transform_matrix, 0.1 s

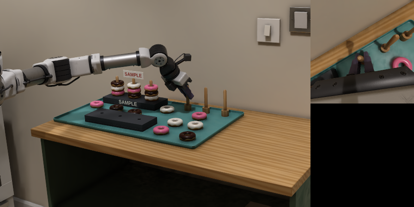R 1014 -31 63, 61 -2 -79, -3 -100 0, 11. Camera -260 -1463 624, 59 76 -29, 78 -62 -5
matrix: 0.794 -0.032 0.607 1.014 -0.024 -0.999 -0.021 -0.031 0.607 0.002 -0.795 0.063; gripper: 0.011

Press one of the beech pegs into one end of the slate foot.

matrix: 0.794 -0.032 0.607 1.014 -0.024 -0.999 -0.021 -0.031 0.607 0.002 -0.795 0.067; gripper: 0.000
